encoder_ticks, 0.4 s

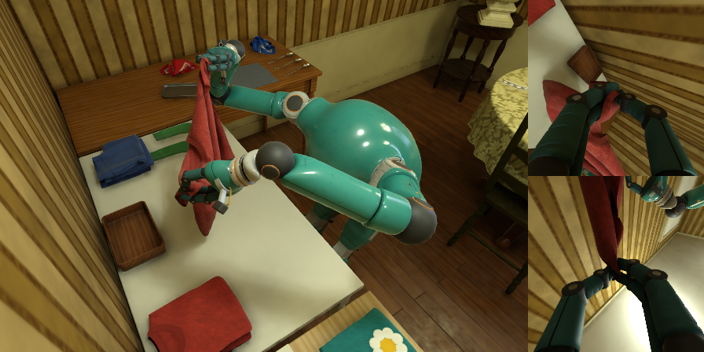R joints 88 74 12 127 72 -50 -53, 459 -157 537, 65 69 31, -73 69 -1, 0, tips 0 -7 146, 12 5 147, -12 5 147. L joints 154 75 -88 85 -64 54 13, 648 105 401, 60 -58 -55, 50 -26 83, 0, tips 0 3 145, 12 -4 147, -12 -5 148. Torso joints 314. Base. Camera 764 635 958, -36 -61 -71, -86 51 -1
3049,2887,2190,3498,2867,1480,1445,0,0,-7,146,12,5,147,-12,5,147,3801,2896,1046,3014,1320,2660,2190,0,0,3,145,12,-4,147,-12,-5,148,314,0,0,2048

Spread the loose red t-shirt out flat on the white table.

3048,2890,2189,3501,2862,1475,1451,0,0,24,126,12,-18,133,-12,-20,133,3803,2896,1045,3013,1316,2662,2191,0,0,-26,125,12,22,132,-12,21,132,314,0,0,2048
